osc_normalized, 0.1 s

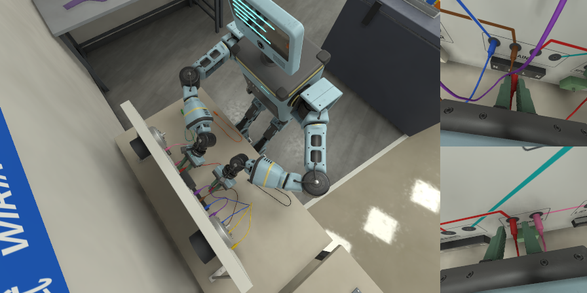R 646 65 153, 74 0 -67, 0 -100 1, 30. L 590 236 146, 74 0 -67, 0 -100 1, 11. Base. Camera 657 403 1133, -22 -30 -93, -80 60 -1

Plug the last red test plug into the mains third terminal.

[-0.072, -0.059, 0.068, 0.000, 0.000, 0.000, 0.46, 0.002, -0.006, 0.003, 0.000, 0.000, 0.000, 1.00, 0.000, 0.000, 0.000]
